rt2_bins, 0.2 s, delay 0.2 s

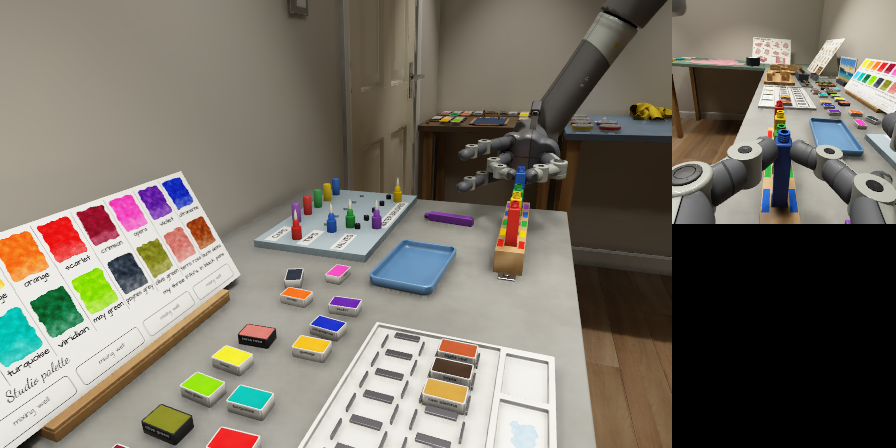R 406 109 104, -59 80 -6, 80 59 1, 9, tips 0 -18 174, 30 95 176, 0 15 175, -30 95 176. Base. Camera -135 738 302, 84 -42 -34, -46 -89 -4

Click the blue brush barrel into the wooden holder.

0 128 128 121 128 128 128 255 128 128 128 128 128 128 128 127 128 128 128 128 128 128 128
